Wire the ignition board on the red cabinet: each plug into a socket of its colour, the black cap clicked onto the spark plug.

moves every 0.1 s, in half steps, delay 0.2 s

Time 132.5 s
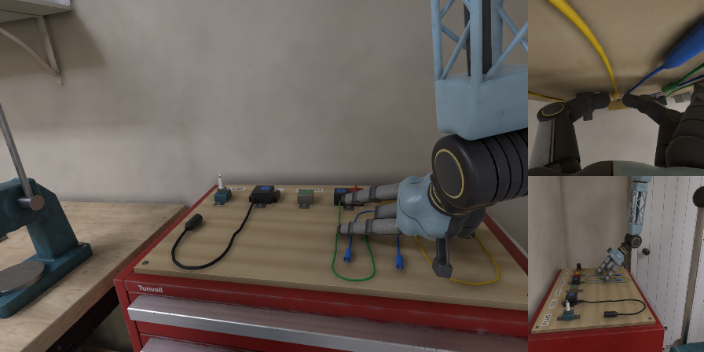C519 R564574383510568573405485527018t500479657i530625657m500520660r470625657e529415327

Rt500501501m500499500
Rt500504500m500495500
R497506497
Rt500504500m500495500
Rt500503501m500495500
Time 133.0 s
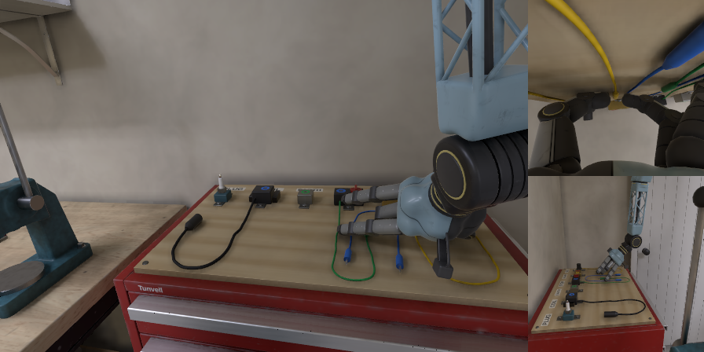C519 R565574382510567573405485527016t500480657i530625657m500519660r470625657e530416327

Rt500503501m500495500
Rt500503500m500495500
Rt500504500m500495500
Rt500504500m500501500
Rt500505497i500497502m500491494r500497502
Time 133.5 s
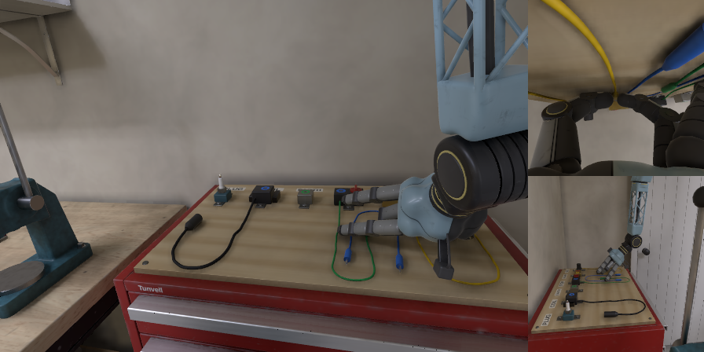C519 R564574382510567573405485527004t500484658i530625657m500511660r470625657e530415327

Rt500510493i500493506m500481487r500493506
Rt500515490i500493506m500472480r500493506
Rt500515490i500492506r500492506
R497498499t500516490i500492506r500492506
R498492501t500517489i500492506m500472480r500492506
